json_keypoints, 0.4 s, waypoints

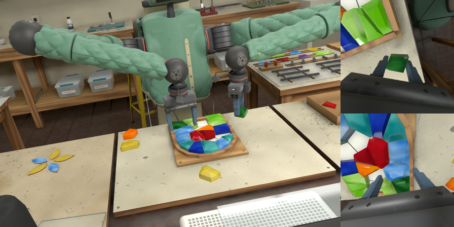R 579 -63 852, 0 0 -100, 12 -99 0, 82. L 514 172 842, 0 0 -100, -83 56 0, 48. Camera 1546 -165 1371, -90 6 -43, 12 98 -13
{"right": {"points": [579.1, -63.8, 972.1, 572.6, -12.8, 852.3, 585.2, -114.1, 852.0]}, "left": {"points": [514.2, 172.5, 962.1, 485.5, 191.6, 842.2, 542.1, 153.2, 842.0]}}

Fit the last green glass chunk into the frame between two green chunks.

{"right": {"points": [580.1, -122.0, 994.0, 581.4, -72.3, 874.1, 579.1, -171.3, 873.9]}, "left": {"points": [515.5, 126.0, 999.8, 488.2, 137.5, 879.9, 542.0, 114.2, 879.7]}}
